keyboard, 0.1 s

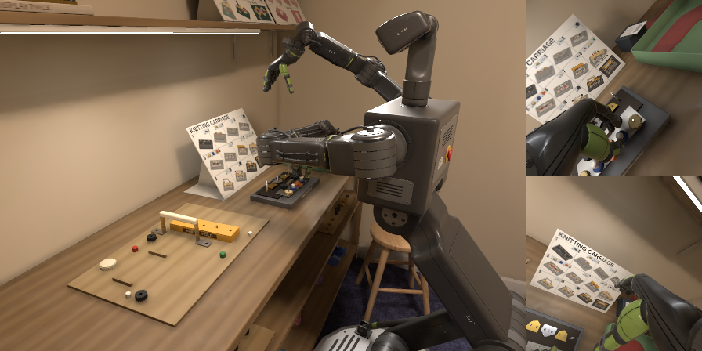R 54 190 1364, 0 100 0, -80 0 59, 96, tips 15 -12 123, 21 106 124, 4 106 125, -13 107 122, -28 104 102. L 145 505 1279, -1 100 1, 71 1 -71, 20, tips 15 -30 125, 24 -64 125, 6 -65 126, -10 -40 63, -21 -40 55. Base. Camera 574, -1 37 93, 100 1 0

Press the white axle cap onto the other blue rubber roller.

L> a4 r2 w4 x1
